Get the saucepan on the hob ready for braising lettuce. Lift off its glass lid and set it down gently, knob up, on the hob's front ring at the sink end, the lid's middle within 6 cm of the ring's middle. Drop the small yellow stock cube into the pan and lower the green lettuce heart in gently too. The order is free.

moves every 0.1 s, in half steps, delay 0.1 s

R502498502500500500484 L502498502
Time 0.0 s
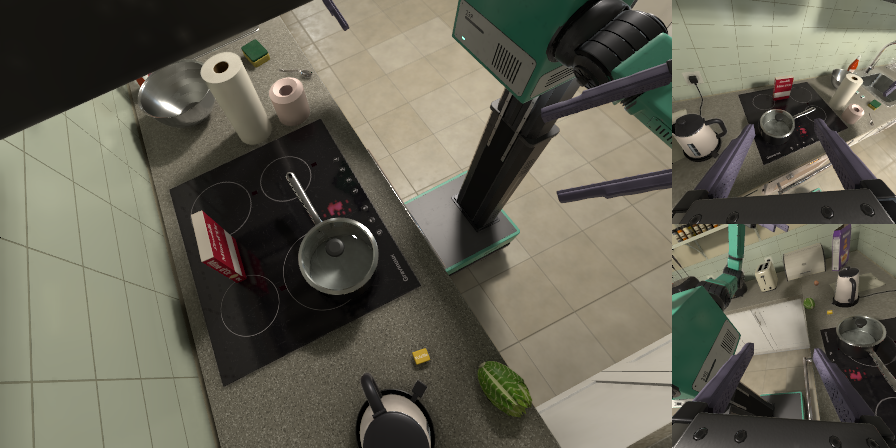C564 R502598402551547428414534462080e504616490 L547579304415551510497477597080e628612310

R499506492500502500500
R497516477500504502500
R491530455500508504500
R486544432501512506500
R482554417503518508500
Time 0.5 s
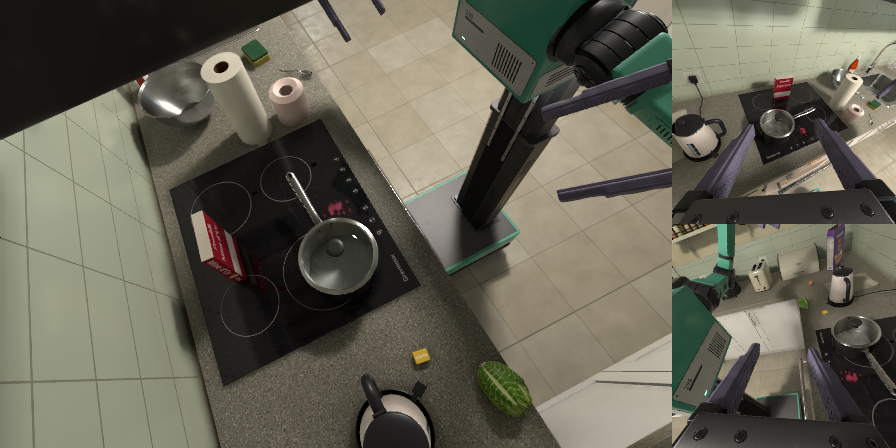C564 R500603394547548426412533465064e503617488 L547578304415551510497477597080e628612310

R480558411503522510500
R478560411503526512500
R478560411502528514500
R476560411502530514500
R474560410502532516500
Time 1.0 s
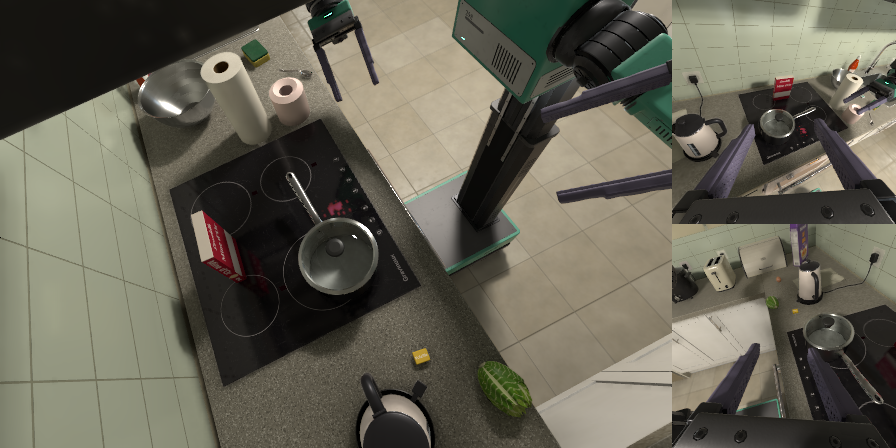C564 R494620368523555419403523488064e498622477 L547579304415551510497477597080e628612310

R474560410502532516500
R476560413502532514500
R476560413502532514500
R474558412502530514500
R476558413500528514500
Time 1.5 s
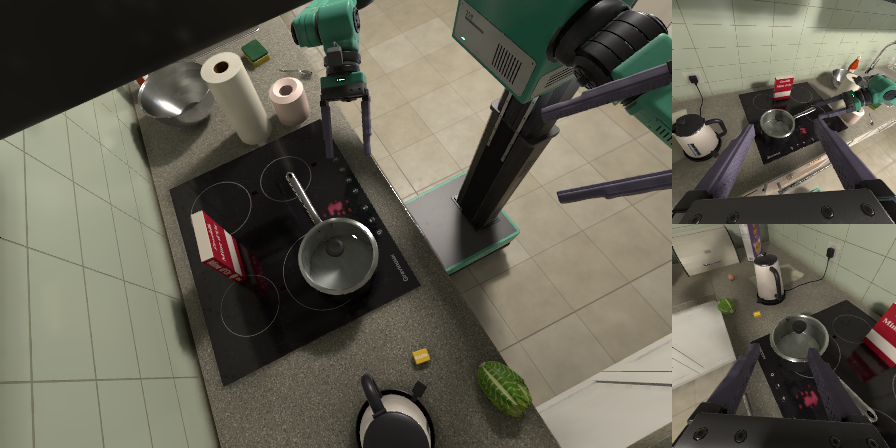C564 R488635346496558418401511513064e495624465 L547579303415552510497477597080e628612310

R476558415500526514500
R477556419501524512500
R479556425501520508500
R481548441501516506500
R486536462501510506500
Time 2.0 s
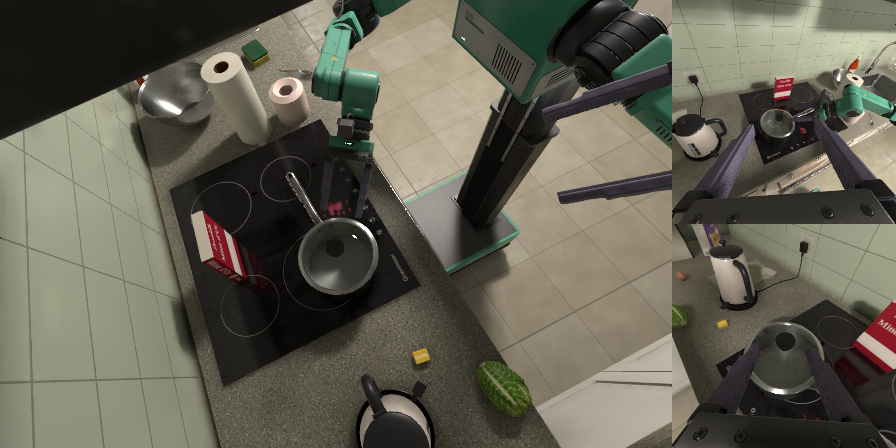C564 R482651323475558422405502532064e496626444 L547579303415552510497477597080e628612310

R492520483500506504500
R497506496
hold
hold
hold
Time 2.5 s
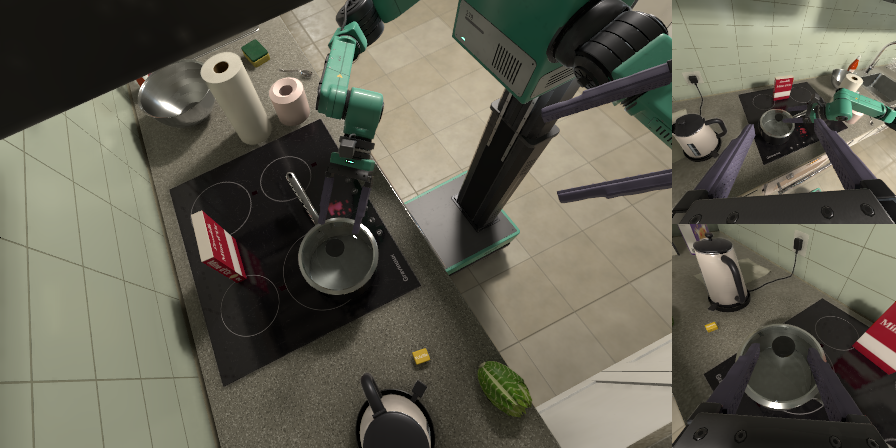C564 R480655319471557423407500536064e498627437 L547578304415551510497477597080e628612310

hold
hold
R501498506
R501496506
hold
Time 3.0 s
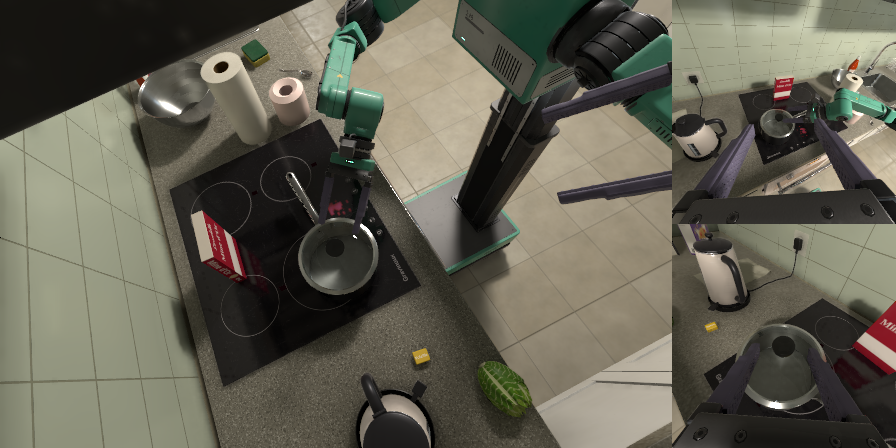C564 R480655319471557423407500536064e498627438 L547579303415551510497477597080e628612310

hold
hold
R499510494
R494520483
R489532473
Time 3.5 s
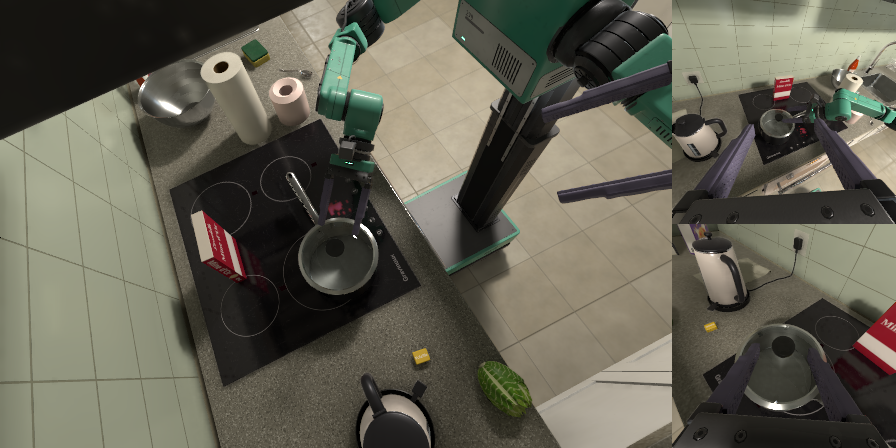C564 R480656318471557423407500536064e498627437 L547579304415551510497477597080e628612310

R488536466
R489532471
R492522479
R495516487
R497514492
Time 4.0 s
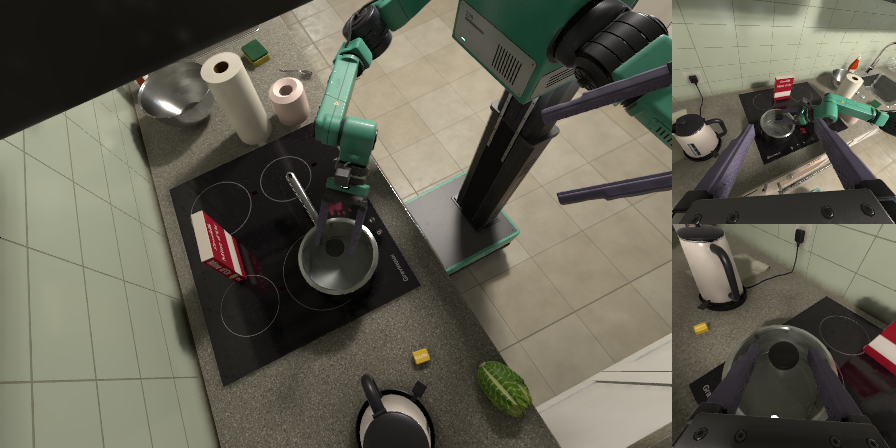C564 R477664310471557423407500536064e502629429 L547579303415551510497477597080e628612310

R498508496
hold
hold
R500498504500500500460
R500498504500500500460
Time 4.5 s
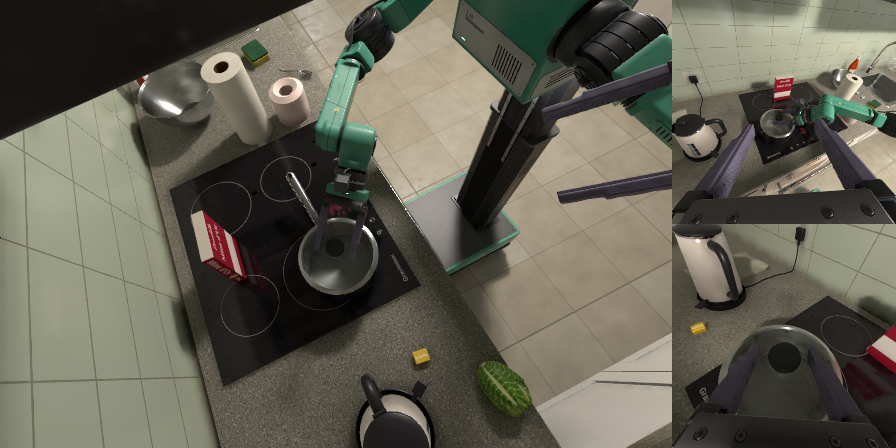C564 R476666309471557423407500536064e503629427 L547579303415551510497477597080e628612310

R502496504500500500460
R502496502500500500460
R502494502
R502484502
R502472504
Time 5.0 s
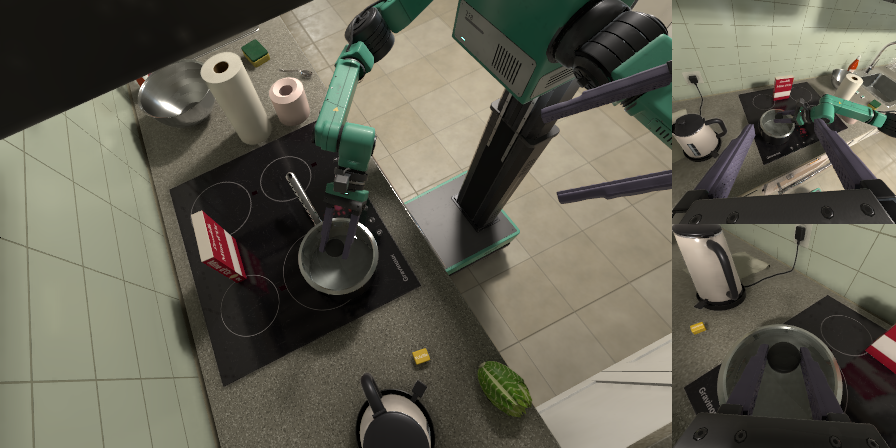C564 R476666309471558424407500536041e503629427 L547579303415551510497477597080e628612310

R504454502
R503444504
R503448506
R503462504
R502478504
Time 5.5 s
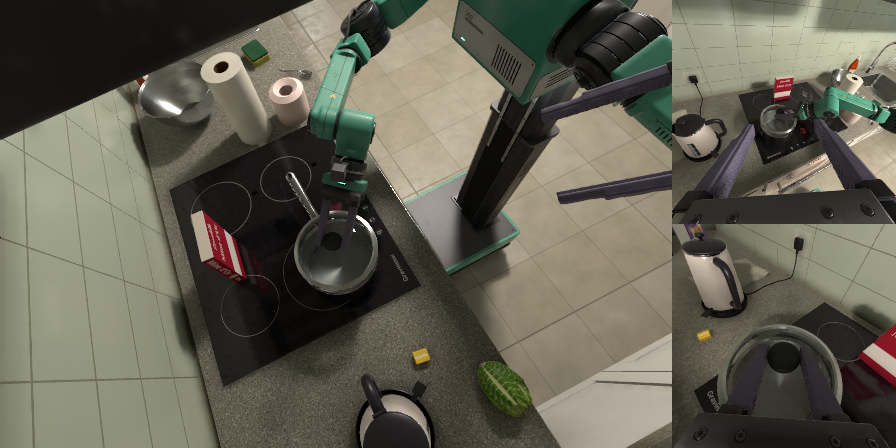C564 R476655309471558424407500536041e501625427 L547579303415551510497477597080e628612310

hold
hold
hold
hold
R503494504
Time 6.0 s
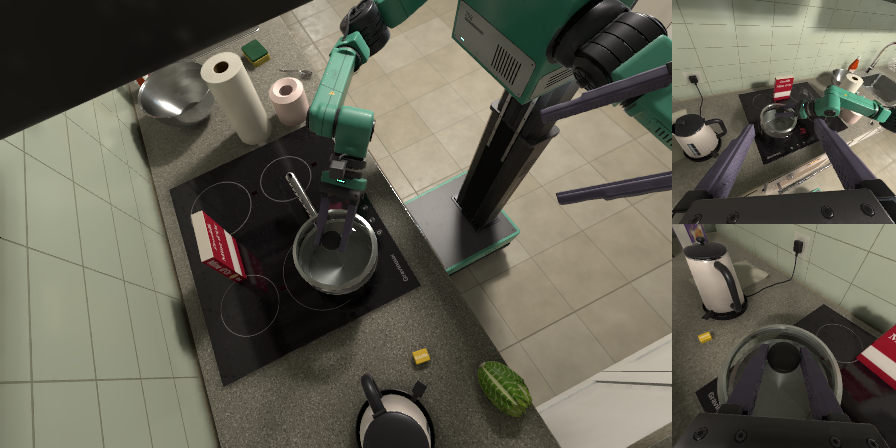C564 R476655309471558424407500536041e501625427 L547579303415551510497477597080e628612310

R494494501
R476494497498502500500
R453494504498504500500
R433496518500506502500
R424496543500510502500
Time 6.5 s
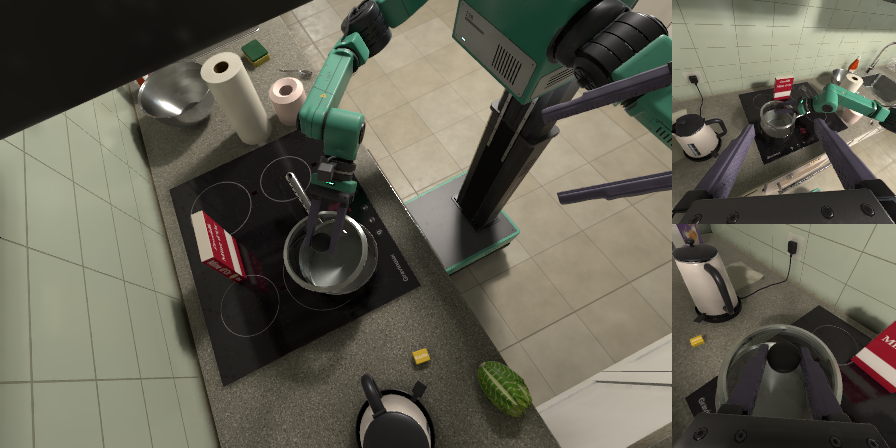C564 R469655308470558424407500537041e501624426 L547579303415551510497477597080e628612310

R425494568498512500500
R431494586498512500500
R436494595498514502500
R440494596500514502500
R444494596500514500500
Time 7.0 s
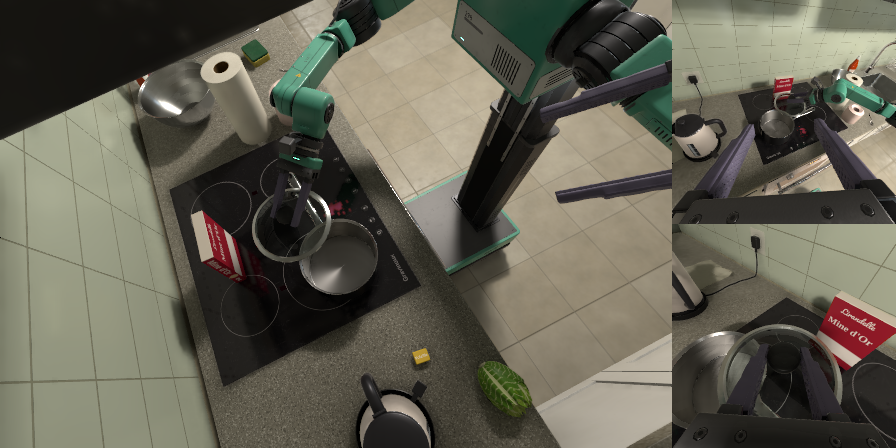C564 R449655327461557428412500547041e497625438 L547579304415551510497477597080e628612310

R444494596500516500500
R444496596500518500500
R444496596500516500500
R444496598500516500500
R444498600498516502500
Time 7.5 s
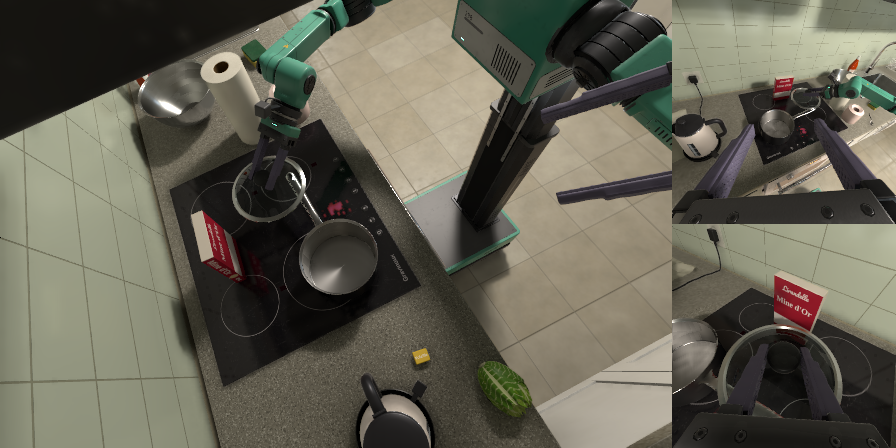C564 R432655355450558435421500561041e495625458 L547579303415551510497477597080e629612310

R448504599498516502500
R456514599500516500500
R466522597500514500500
R484538585500512500500
R504554567500510500500
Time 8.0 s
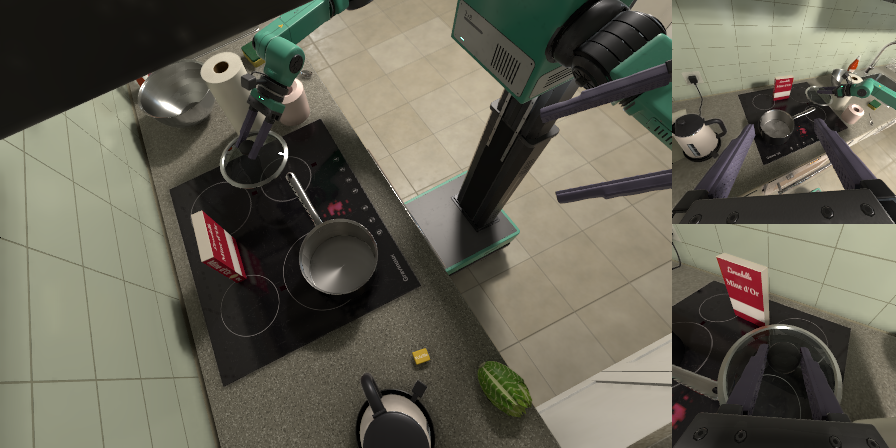C564 R421659378443557441428500570041e497625470 L547579304415551510497477597080e629612310

R521568547500510500500
R530582532500508500500
R530582518500506500500
R524568505
R516546498
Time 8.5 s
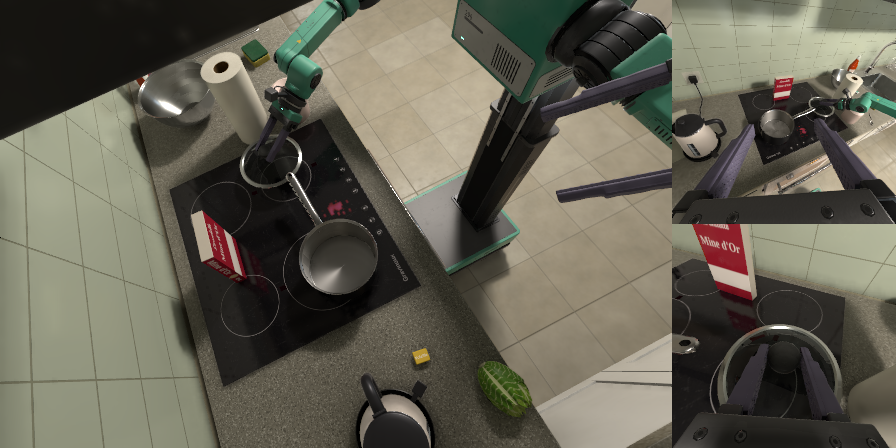C564 R426680387438557445434500575041e503630478 L547579304415552510497477597080e628612310

R510528497
R508516499
R508510499
R506506499
R504500500
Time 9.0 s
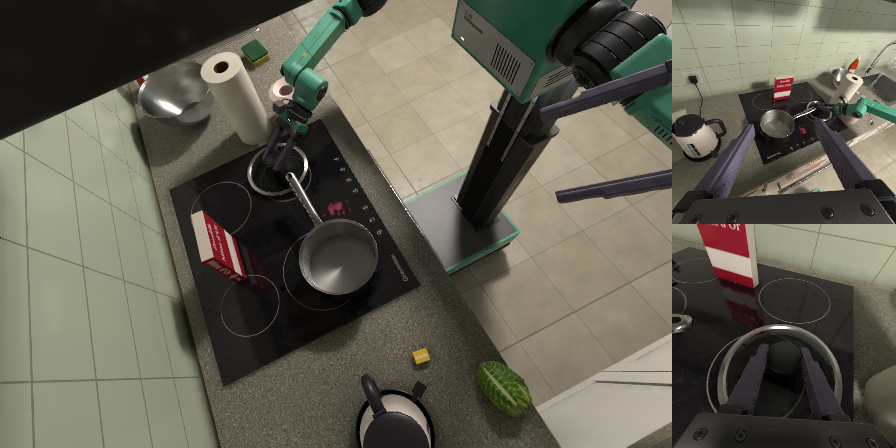C564 R427688386439557446434501575041e504634477 L547579304415552510497477597080e628612310

hold
R504496502
hold
hold
hold
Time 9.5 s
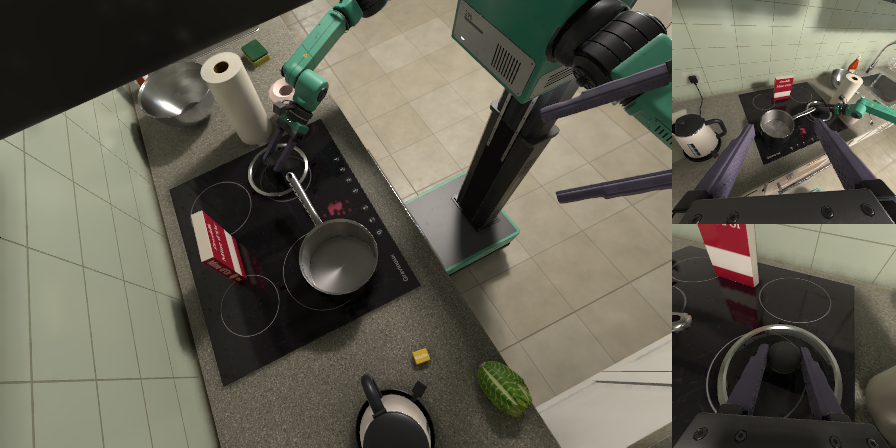C564 R427688385439557446434500575041e504634476 L547579304415551510497477597080e629612310

R506496503
hold
hold
hold
R502498500500500500520
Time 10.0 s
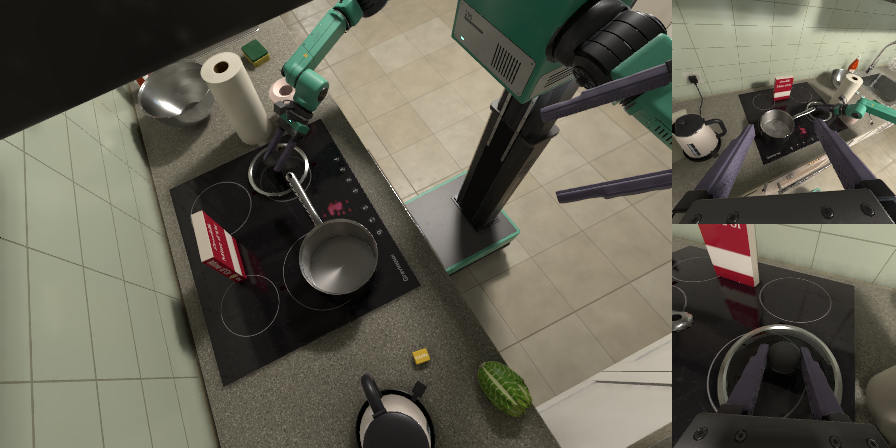C564 R428688386439557446434500575041e504634476 L547579304415551510497477597080e629612310

hold
hold
hold
R502492504
R502478504
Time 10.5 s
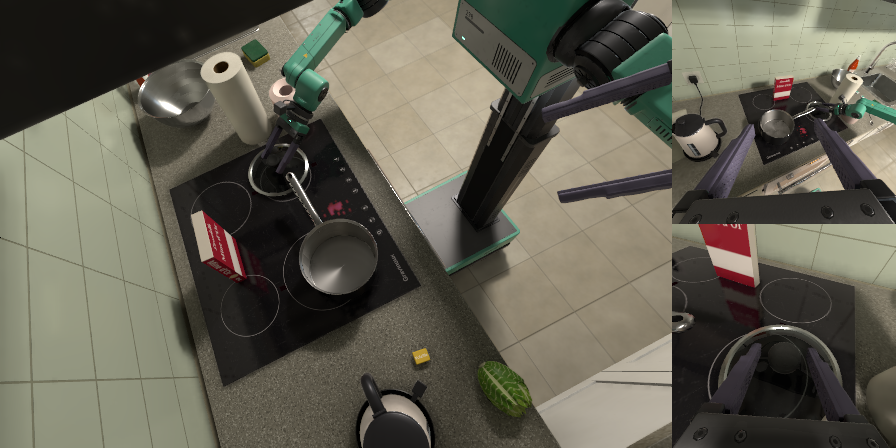C564 R428688385439557446434500575061e504634476 L547579304415551510497477597080e628612310

R503458504
R509438505
R515422510500500500519
R525412513e498464530
R530416516e500462532
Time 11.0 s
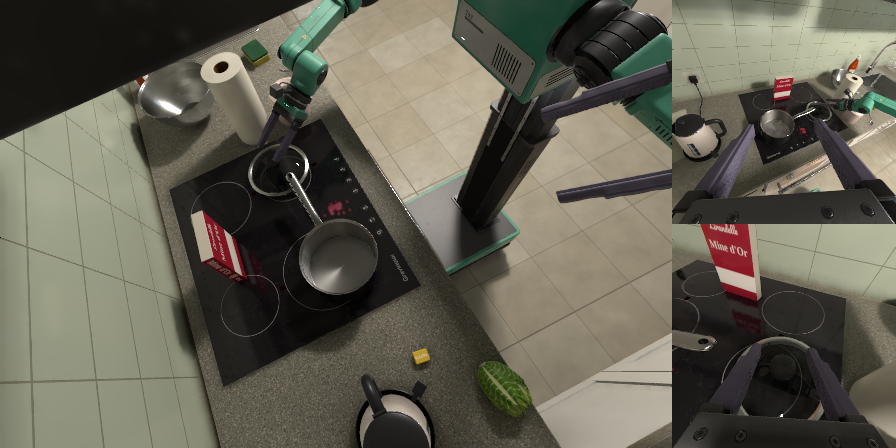C564 R431671387439557446434500575069e504628482 L547579304415551510497477597080e629612310

R532424516
R526440515
R519458510
R511476507
hold
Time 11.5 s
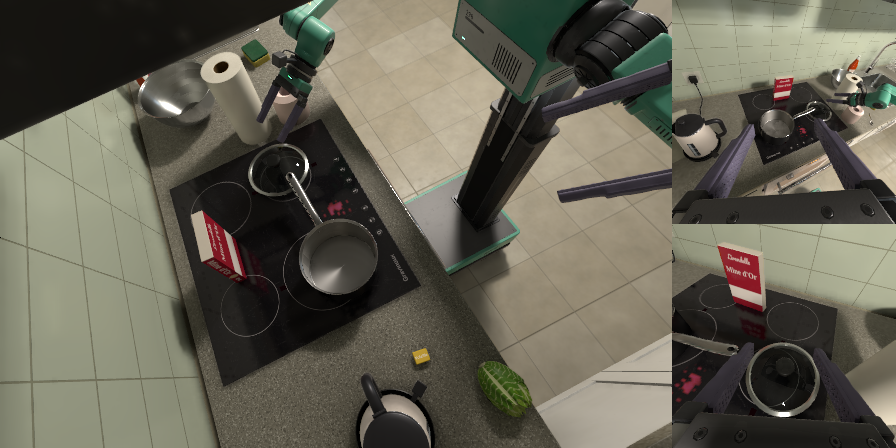C564 R437657390439557446434500575080e505623488 L547578304415551510497477597080e628612310

R502496502
hold
hold
L500518496498498500466
L495540487
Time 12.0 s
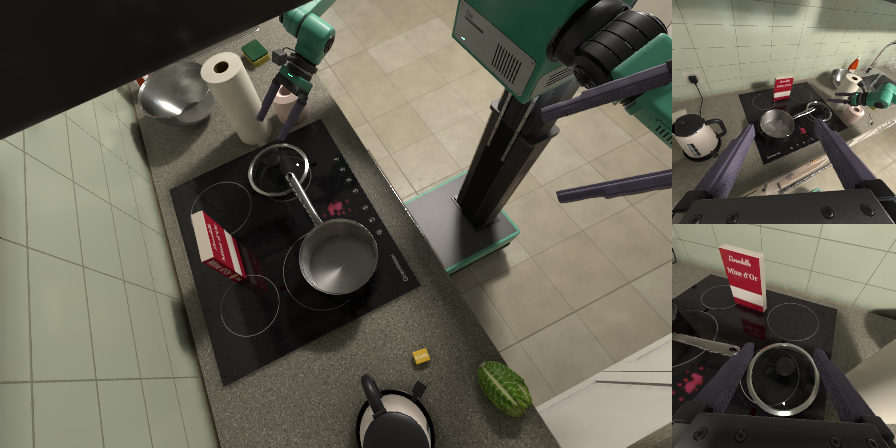C564 R437657390439557446434500575080e505622488 L547579303415551510497477597080e628612310

L489566476498496500500
L486586468496494498500
L484600462494492497500
L482604462494490497500
L482604462494490497500e524540537
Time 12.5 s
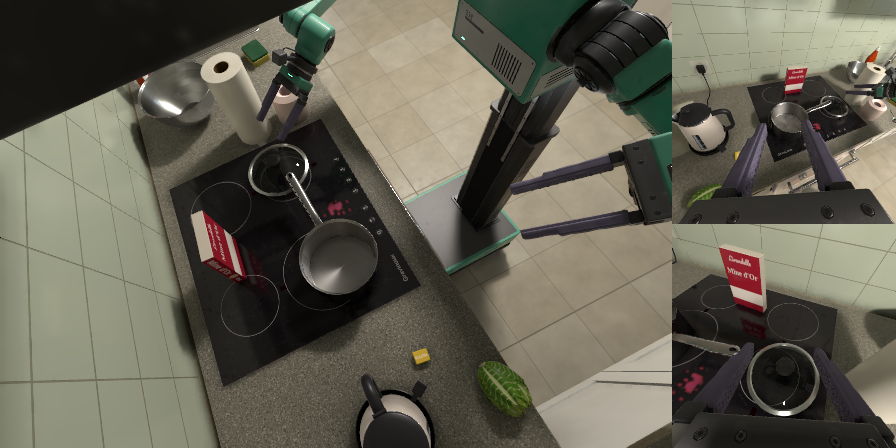C564 R437657390439557446434500575080e505622488 L542603294415553502491481598046e634625318

L484604462492488497500
L485604460492488497500
L483604460492488497500
L483604460493486495500
L485604460493486495500
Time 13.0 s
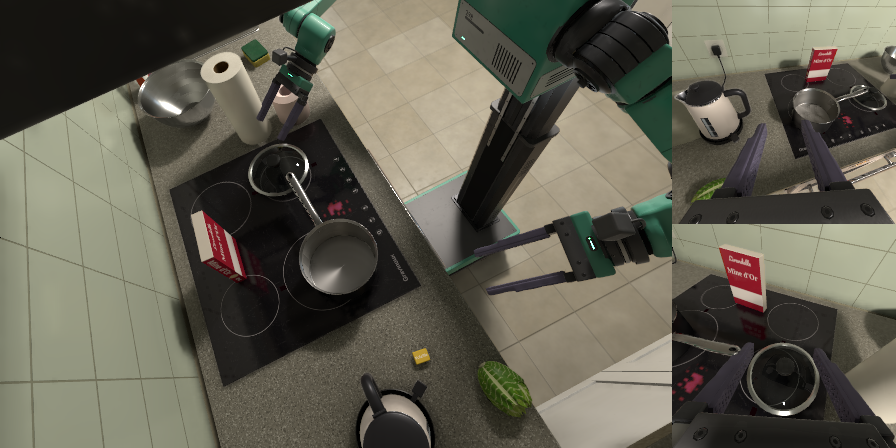C564 R437657390439557446434500575080e505622488 L537632283417555490480487597046e637634326

L485604458492486497500
L483604458492486497500
L483604460492486497500e494510503
L483604460492488497500
L485604458492488497500
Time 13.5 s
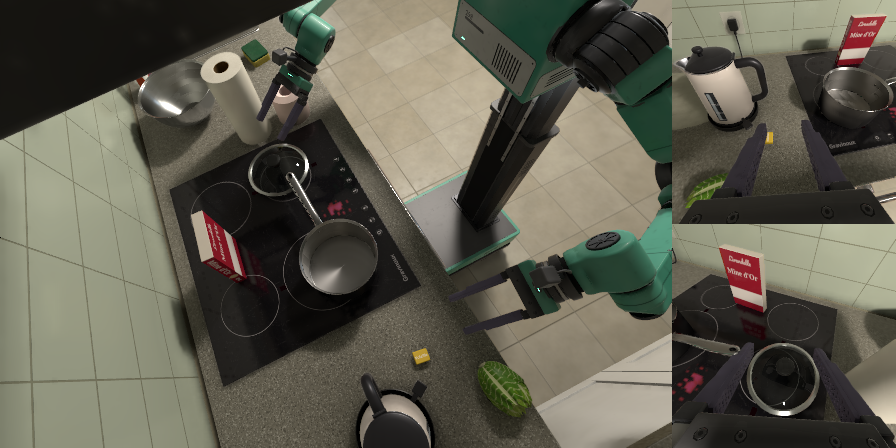C564 R437657390439557446434500575080e505622488 L532660272421557477468495595046e636638329

L485602458492488497500
L483598460494490497500
L480588465496492498500
L481566474496494498500
L484540484
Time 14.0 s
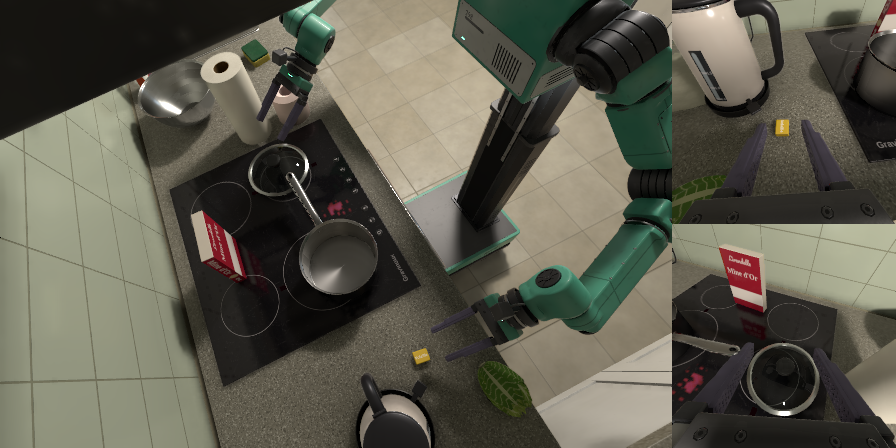C564 R437657390439557446434500575080e505622488 L527685262424557469462500592046e628644327

L493518493
L500504498
hold
L502496500
hold
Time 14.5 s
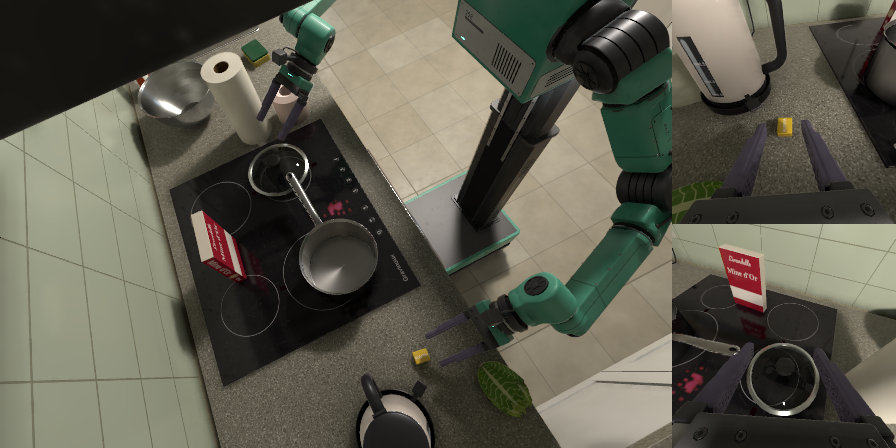C564 R437657390439557446434500575080e505622488 L526687261425557468461500592046e626645327

hold
hold
L502496502
hold
hold
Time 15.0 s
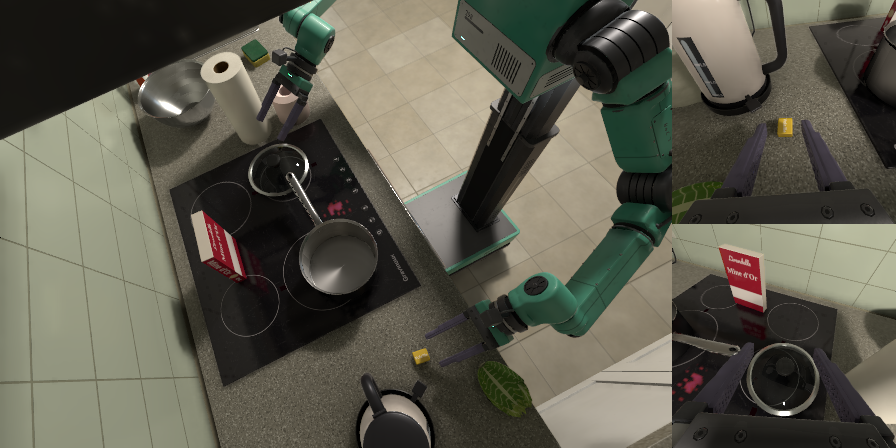C564 R437657390439557446434500575080e505622488 L525687261425557468461500592046e626645327

hold
L494508497
L487518494
L481528494
L477532491
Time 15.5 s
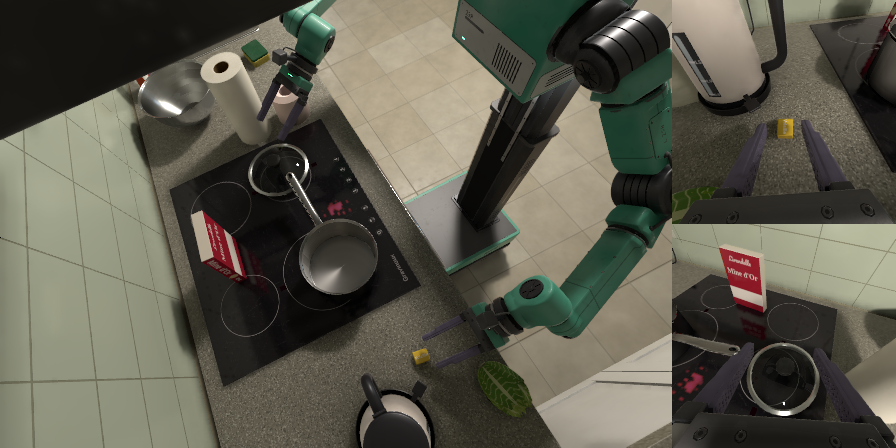C564 R437657390439557446434500575080e505622488 L523690260425557468461500592046e624646326

L481528492
L487522494
L490516497
L490514499
L494508499
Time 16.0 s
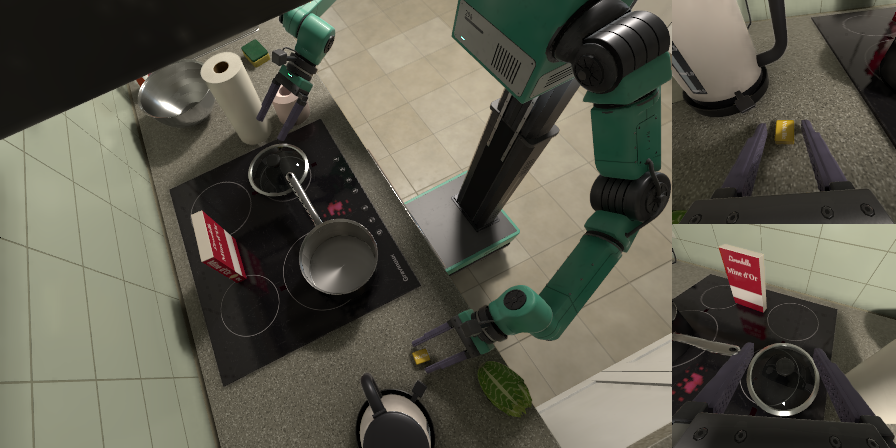C564 R437657390439557446434500575080e505622488 L518697258425557468461500592046e615650326

hold
hold
L502496502500498500497
hold
L502498502500500500497
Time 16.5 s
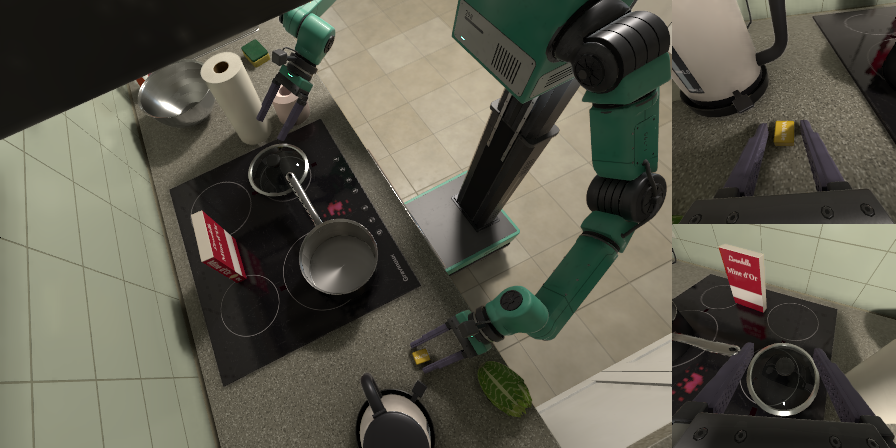C564 R437657390439557446434500575080e505622488 L518698258425557467460500592043e615650326

hold
L502498500500500502497
hold
L502498502500500500497
hold
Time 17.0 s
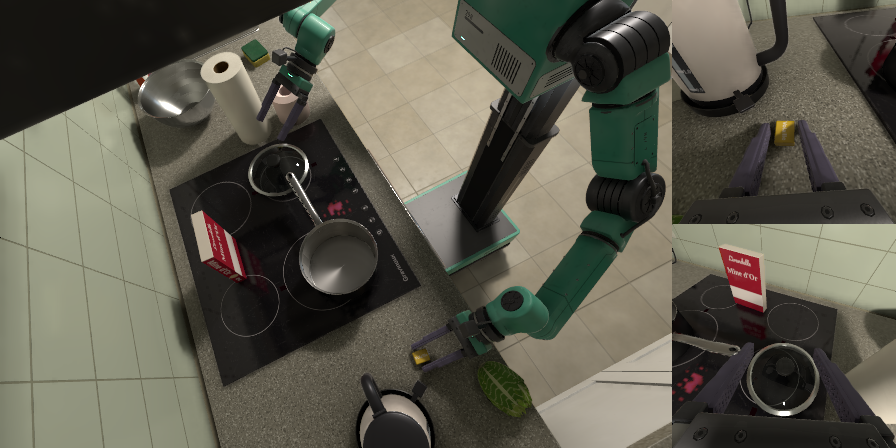C564 R437657390439557446434500575080e505622488 L518698258424557467460500592034e615651327

L502498502500500500497
hold
L502498502500500500497
hold
L502498502498500500497
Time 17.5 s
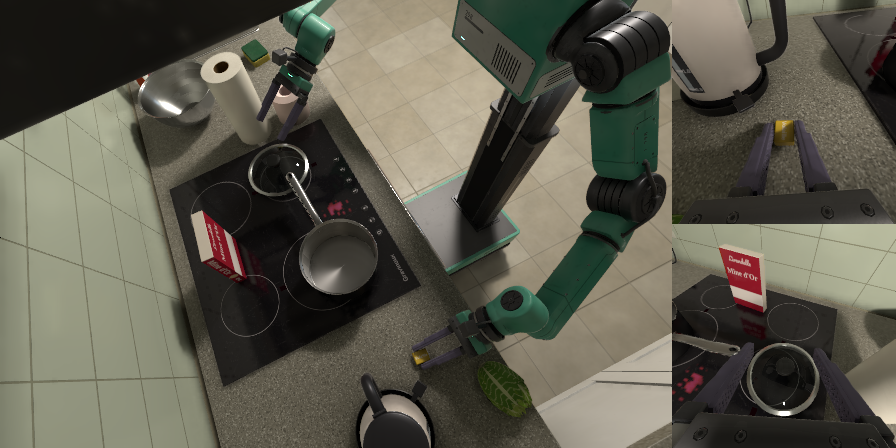C564 R437657390439557446434500575080e505622488 L518698258425557468460500592028e615650326

hold
L502498500500500500497
hold
L502496502
L507486505
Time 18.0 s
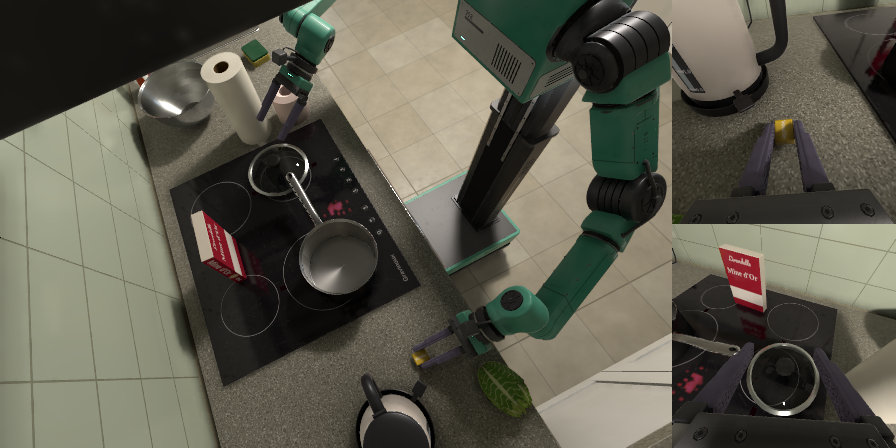C564 R437657390439557446434500575080e505622488 L518698258425557467460500592026e615650326

L517474508
L531460514
L538448517
L532452516e538482505
L523466513
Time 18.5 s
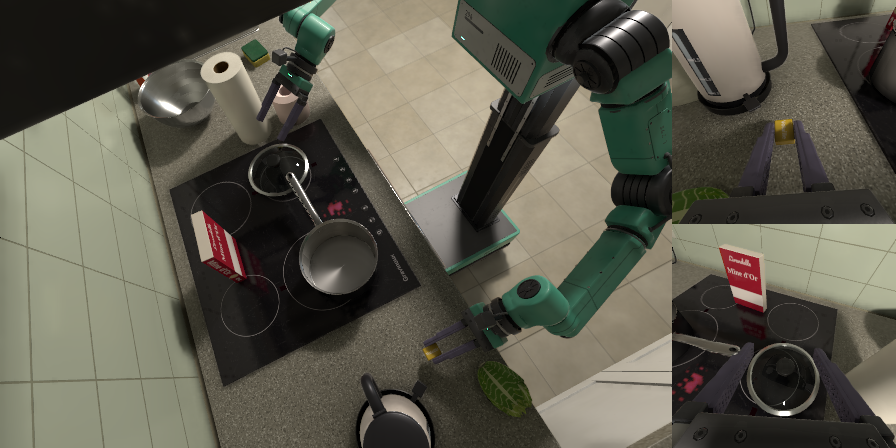C564 R437657390439557446434500575080e505622488 L525689261425557467460500592025e624646326

L511482507
hold
hold
hold
L491488511
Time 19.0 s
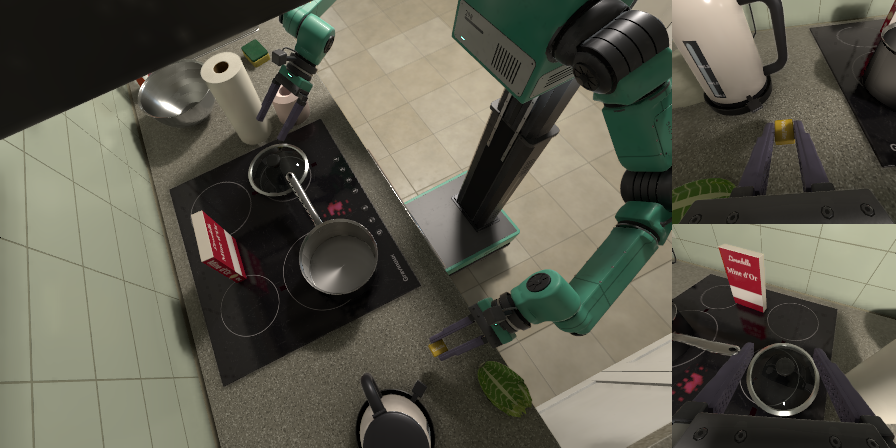C564 R437657390439557446434500575080e505622488 L526686262425557467460500592025e627645327

L477476521
L460460533500500498500
L446448544502500496500
L437444553503502494500
L433444558503502492500
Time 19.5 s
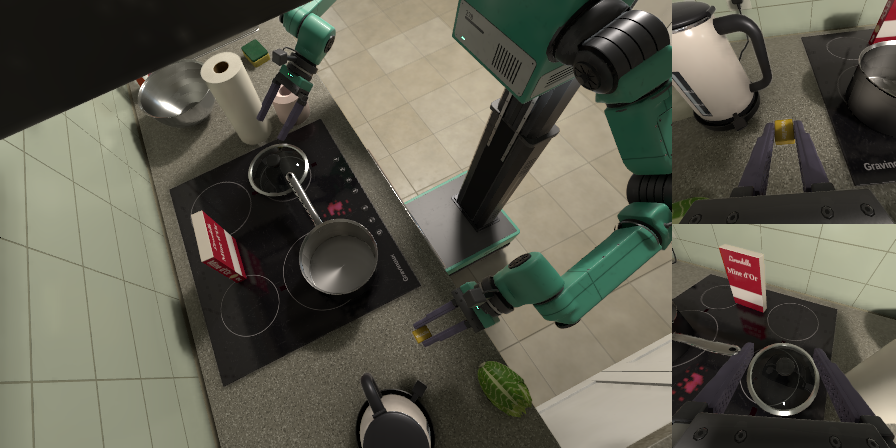C564 R437657390439557446434500575080e505622488 L516677269426559468460500592025e626641323

L431444558503500492500
L430448560505498495500
L428456562505500495500e424512483
L424464563505500493500e410520491
L422474565503500492500e403522499
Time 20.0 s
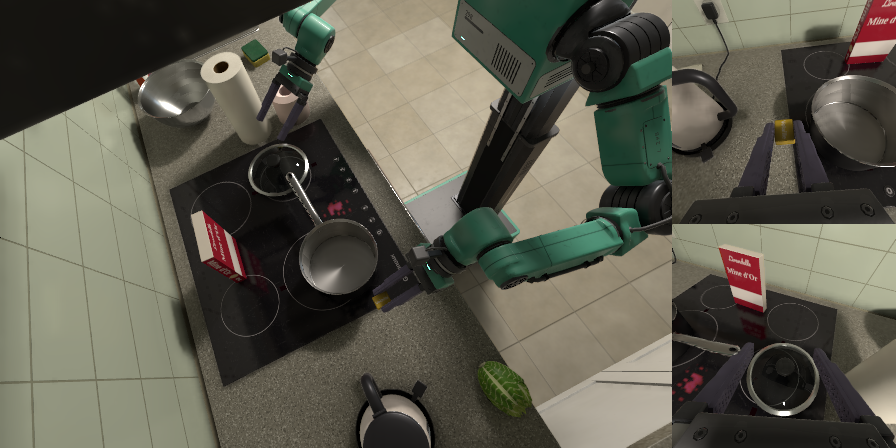C564 R437657390439557446434500575080e505622488 L497665285430565470460500592025e612640315

L419484567503500494500e400520508
L418498567503502494500
L420512565502502496500
L425534555502500496500
L434554545
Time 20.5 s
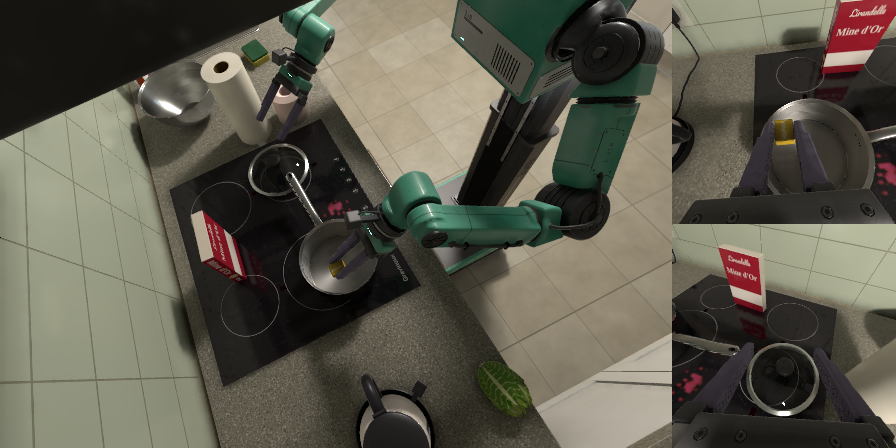C564 R436657390439557446434500575080e505622488 L475665301434570471460500592025e586644317

L451570526
L467578508
L482564498
L493544495
L500524496
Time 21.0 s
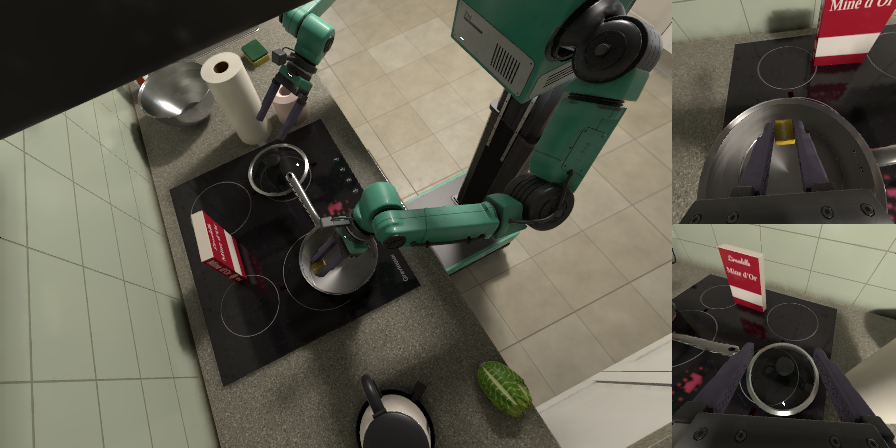C564 R437657390439557446434500575080e505622488 L464683306435570471460500592025e576648325

hold
L504500500500500500500
hold
L502498500500500500518
hold
